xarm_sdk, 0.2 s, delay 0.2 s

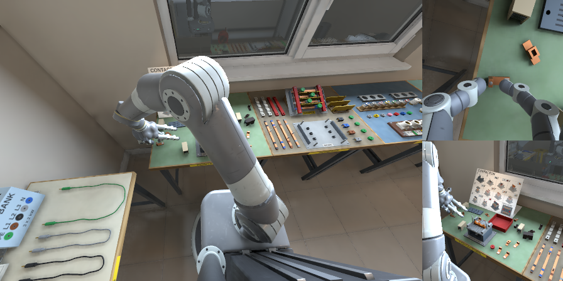R 473 440 46, 21 -1 -98, 25 -97 6, 19, tips 0 -22 176, 30 124 157, 0 20 179, -30 124 157. Base. Head -3 56. Camera 11 153 703, 56 -3 -83, -6 -100 0
arm.set_servo_cartesian([473.4, 439.6, 46.1, 176.3, -11.7, 15.2])
arm.set_gripper_position(108)
arm.move_thumb(0.0, -22.4, 175.9)
arm.move_index(30.3, 124.5, 157.0)
arm.move_middle(0.0, 20.4, 178.5)
arm.move_ring(-30.3, 124.5, 156.8)
base.move(0.0, 0.0, 0.0)
head.move(-3.4, 55.8)

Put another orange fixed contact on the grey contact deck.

arm.set_servo_cartesian([472.4, 440.0, 29.7, 176.3, -11.8, 15.3])
arm.set_gripper_position(16)
arm.move_thumb(0.0, -14.3, 175.9)
arm.move_middle(0.0, 10.4, 178.6)
arm.move_ring(-30.3, 124.2, 156.9)
